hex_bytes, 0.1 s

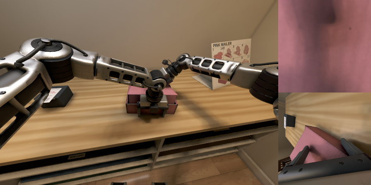R 77 326 446, -69 72 2, 62 58 53, 106. L 60 387 286, 0 100 4, 100 0 -1, 110. Base. Head 0 40. Camera 402, 0 64 76, 100 0 0

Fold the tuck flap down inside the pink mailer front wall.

8008008008008008000C480080080080080080000E800800800800800
